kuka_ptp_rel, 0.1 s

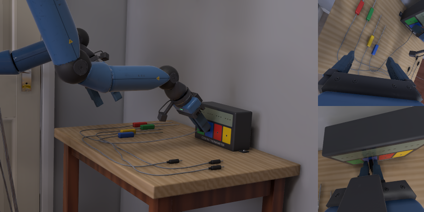R joints -3 17 73 -5 -47 7, 691 -192 58, 68 -2 -73, -3 -100 0, 16. L joints -25 -6 118 2 -85 -139, 453 34 123, 41 -22 -88, 20 -92 33, 94. Torso joints 794. Base. Camera -309 -1465 384, 54 83 -16, 84 -54 5

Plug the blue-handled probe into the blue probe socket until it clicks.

R: PTP_REL {A1 0.02, A2 0.24, A3 -0.47, A4 0.01, A5 0.16, A6 -0.01}
R: GRIP(34.2)
L: PTP_REL {A1 0.10, A2 0.18, A3 -0.27, A4 0.07, A5 0.01, A6 -0.08}
SET_base({forward -0.3, left 0.0, turn_left -0.03})
